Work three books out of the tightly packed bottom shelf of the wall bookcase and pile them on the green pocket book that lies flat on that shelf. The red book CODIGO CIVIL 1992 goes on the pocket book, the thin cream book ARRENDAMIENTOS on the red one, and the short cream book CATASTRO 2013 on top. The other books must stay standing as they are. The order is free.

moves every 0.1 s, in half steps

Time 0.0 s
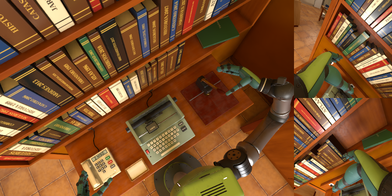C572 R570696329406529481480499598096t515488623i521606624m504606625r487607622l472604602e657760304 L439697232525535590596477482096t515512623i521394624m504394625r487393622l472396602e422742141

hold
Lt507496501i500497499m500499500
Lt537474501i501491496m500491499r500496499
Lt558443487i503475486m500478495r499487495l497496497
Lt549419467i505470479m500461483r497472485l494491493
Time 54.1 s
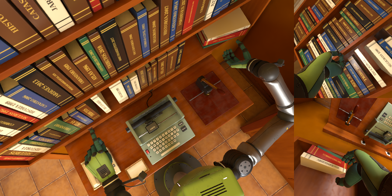C572 R590710375463498593480598495060t515510624i521584625m504584625r487585622l473586610e660744301 L443684264455557569531582452000t533422595i528391621m505460564r490462559l478463555e416725171

R423510439491488532500 L573518567503500501500e509458585
R417512441491488532500 L571520568503500501500e513460590
R416512442492488533500 L574520569503500501500e521460593
R415514440490486534500 L576520570e528462594
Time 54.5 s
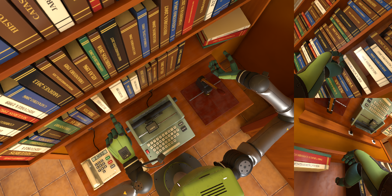C572 R572712362457493590458590487060t515509624i521584625m504584625r487585622l473587610e661744300 L459688279455555570530583454000t533422595i528391621m505460564r490462559l478463555e419716191

R415514440490486534500 L576520568501500502500e534464594
R413512441492486533500 L573520567503500501500e540468594
R415512440492486533500 L573520567503500501500e545474590
R412514439490486534500 L572520570e551476587
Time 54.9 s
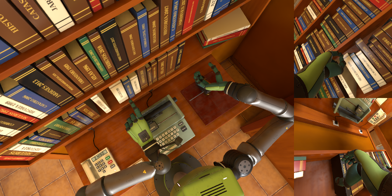C572 R553715349451487586438575476060t515509624i521584625m504584625r487585622l473587610e660744301 L475693295454554571529584454000t533422595i528391621m505460564r490462559l478463555e428709212

R416514442492486533500 L556518568501500502500e545486572
R415514440492486533500 L536514567503500501500e534496557
R413514441491486532500e474486526 L504508568e517508536
R416512442491488532500e466482533 L478504563e501516517
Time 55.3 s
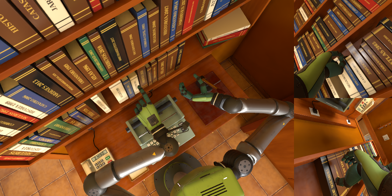C572 R534717336448479583424556466060t515509624i521584625m504584625r487585622l473587610e655742306 L480695310454553571529585455000t533422595i528391621m505460564r490462559l478463555e436707225

R415512440493488531500 L478502537
R415516440493486531500
R416514442491486532500
R414512442491488532500
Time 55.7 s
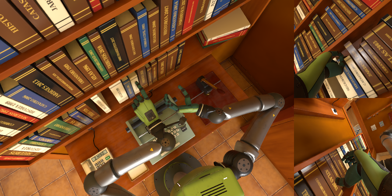C572 R515720323446472580417534456060t515509624i521584625m504584625r487585622l473587610e642741317 L479695313454553571529585455000t533422595i528391621m505460564r490462559l478463555e435709226

R412510449493488531500
R414506459494490528500
R416502474495492526500e390532543
R416498485496492521500
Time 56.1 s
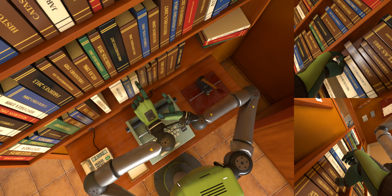C572 R496720316448464577415514449060t515509624i521584625m504584625r487585622l473587610e618747329 L479695312454553571529585455000t533422595i528391621m505460564r490462559l478463555e435709226

R415496492497492519500
R421494498498494516500
R452496500
hold
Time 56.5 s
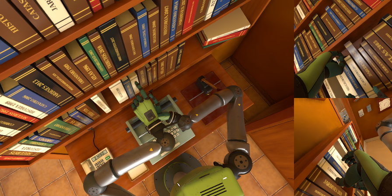C572 R483719315449461577416505446060t515509624i521584625m504584625r487585622l473587610e600753332 L478695312454553571529585455000t533422595i528391621m505460564r490462559l478463555e435709226

hold
hold
L483498527
R501498502 L467498552
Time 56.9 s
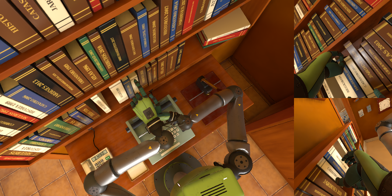C572 R483719315448461576416506446060t515509624i521584625m504584625r487585622l473587610e600753332 L476695316454553571529585455000t533422595i528391621m505460564r490462559l478463555e435709226

R502496504 L463502558
L470506547e499512507
L483512527
L493520509
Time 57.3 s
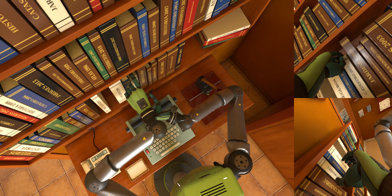C572 R484718315448461576416506446060t515509624i521584625m504584625r487585622l473587610e600752332 L471697325454553571529585455000t533422595i528390621m505460564r490462559l478463555e435712228

L498530501
L500538500
L500530500i500504502
L502518499496500500500
